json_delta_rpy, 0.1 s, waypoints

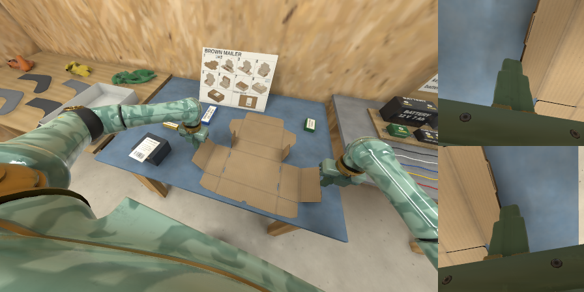R 482 -264 67, 0 -1 -100, 5 -100 1, 0. L 458 271 65, 0 1 -100, 4 -100 -1, 0. Base. Camera 129 28 599, 55 22 -80, 37 -93 0

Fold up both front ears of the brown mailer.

{"right": {"position": {"x": -1.4, "y": 23.5, "z": 12.8}, "rotation": {"roll": 0.7, "pitch": 0.1, "yaw": 0.2}}, "left": {"position": {"x": 1.1, "y": -23.5, "z": 12.5}, "rotation": {"roll": -0.7, "pitch": 0.0, "yaw": 0.0}}, "base": {"forward": 0.3, "left": 0.1, "turn_left": 0.0}}
